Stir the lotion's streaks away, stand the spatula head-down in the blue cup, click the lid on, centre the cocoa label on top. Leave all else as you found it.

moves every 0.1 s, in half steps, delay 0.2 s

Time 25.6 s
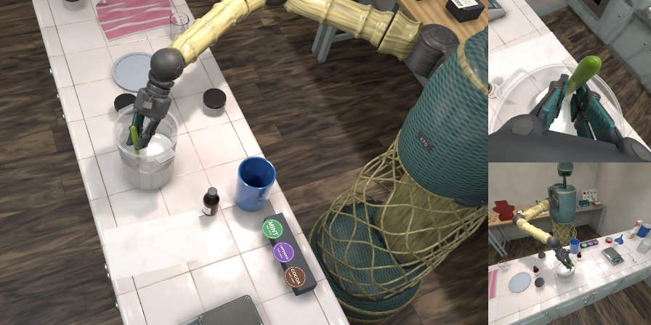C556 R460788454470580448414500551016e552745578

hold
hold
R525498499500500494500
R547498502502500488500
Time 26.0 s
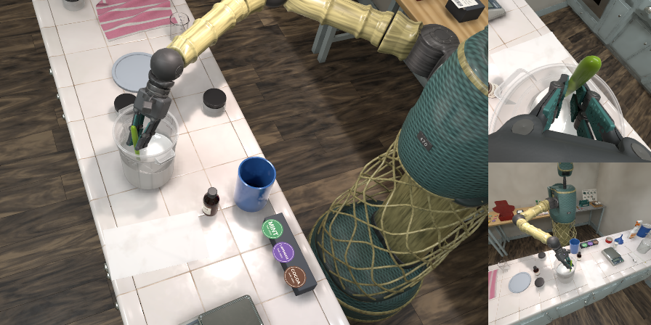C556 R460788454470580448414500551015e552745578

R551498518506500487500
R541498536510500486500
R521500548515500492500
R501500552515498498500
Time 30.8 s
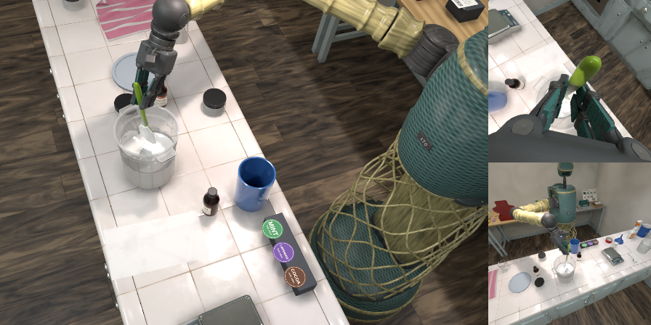C556 R465741460474585454414500551016e553724576

R521422492502510501500e504468489
R535444490500514500500
R550472488500522500500
R560494487500530500500
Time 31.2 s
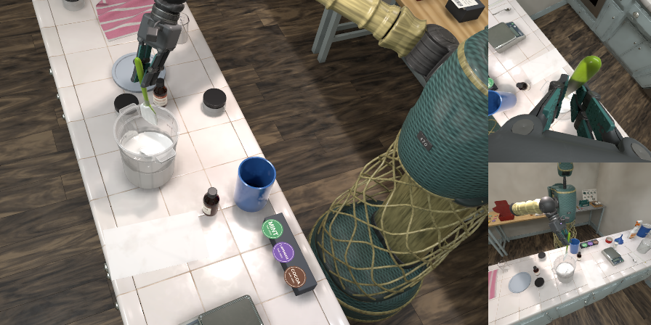C556 R468725459472585456416500555016e554717574

R568510483500534500500
R572516482500536500500
R575518481500536500500
R574516483501536498500
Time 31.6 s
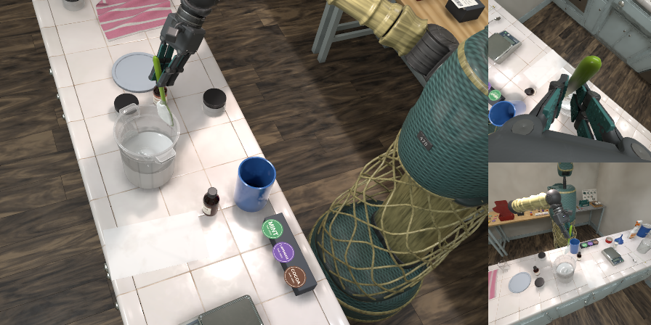C556 R481725456462585464431500573016e557713578

R574518483501536498500e502488494
R573518480501536498500
R573518480501536498500
R574518483501536498500
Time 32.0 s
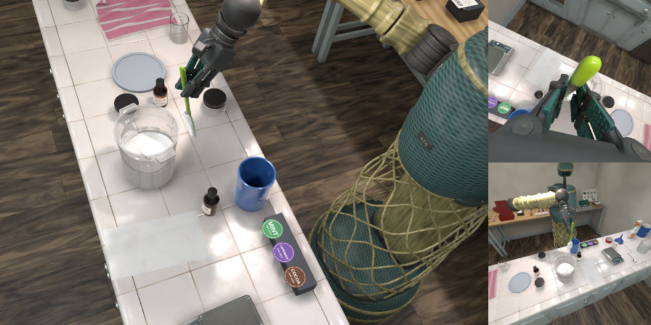C556 R497729453454585476454500589016e558710577

R574518483500536500500
R574518483501536498500
R572518482501536498500
R572518482501536498500e491480453
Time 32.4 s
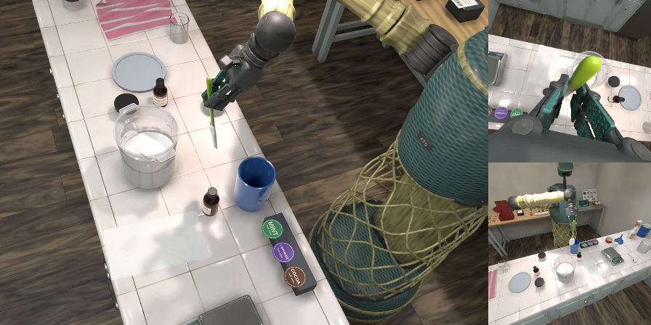C556 R513733449449585489479501598016e557704572

R574518483501538498500e490482451
R574518483501536498500e493476448
R565516484501532498500e504460453
R554512487501528498500e512448460
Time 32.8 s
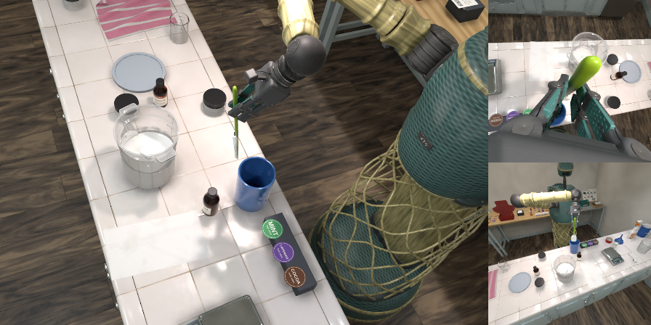C556 R529738446448586503507501600016e556700562

R540508491501520498500e514454469
R525504493500510500500e512468481
R509502497500504500500e507484492
hold
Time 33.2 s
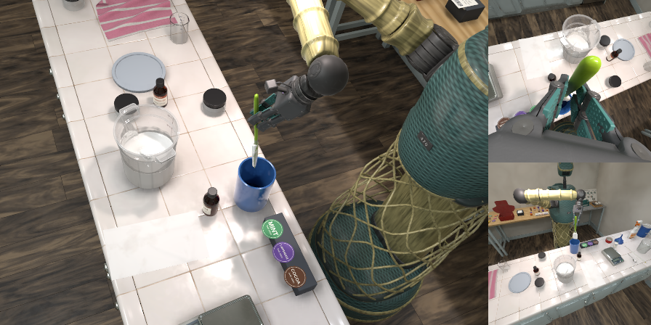C556 R540740443450586513525500597016e559690555

hold
hold
hold
hold
